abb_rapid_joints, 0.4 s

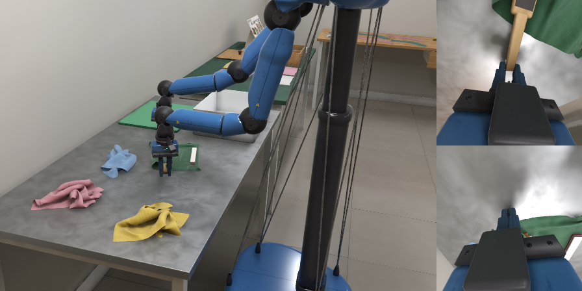R joints -13 32 48 -2 -73 86, 626 -96 830, 14 0 -99, -94 -30 -13, 5. L joints 4 5 88 0 -94 -67, 465 245 830, 0 -1 -100, -88 -47 1, 19. Torso joints 767. Base. Camera -140 1739 1612, 24 -89 -38, -96 -27 4
T_ROB_R: MoveAbsJ [-13.1,31.9,48.3,-2.0,-72.6,85.9], vmax, fine, tool0;
T_ROB_R: g_MoveTo 5.4;
T_ROB_L: MoveAbsJ [4.5,4.8,88.5,0.3,-93.5,-66.6], vmax, fine, tool0;
T_ROB_L: g_MoveTo 18.9;
Set_torso [766.6];
Set_base [0.0,0.0,0.0];

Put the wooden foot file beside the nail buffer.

T_ROB_R: g_MoveTo 0.2;
T_ROB_L: MoveAbsJ [5.9,4.2,89.4,0.3,-93.7,-68.0], vmax, fine, tool0;
T_ROB_L: g_MoveTo 10.4;
